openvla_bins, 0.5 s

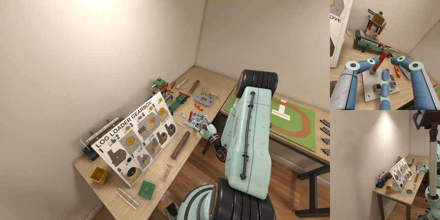R 200 54 782, -41 -63 66, 91 -32 25, 32, tips 0 -24 146, 21 12 146, -21 12 147. Base. Camera 719, 0 -67 -74

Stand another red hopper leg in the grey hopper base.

126 113 113 118 126 129 58 128 128 128 128 128 128 128 128 128 128 128 128
